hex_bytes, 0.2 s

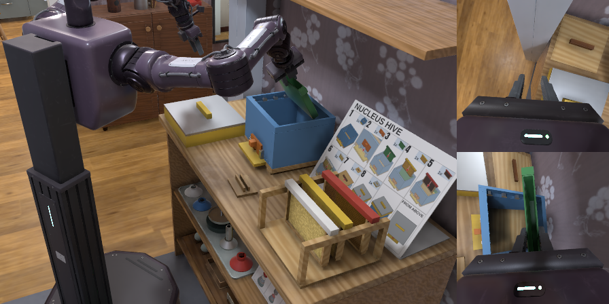R 208 600 1417, 28 76 58, 80 -52 29, 23. L -119 664 1864, 33 92 23, 57 0 -82, 34. Base. Camera 900, 1 53 85, 100 -1 0

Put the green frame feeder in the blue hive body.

7848479158807FA840FED800800800800800800B14800800800
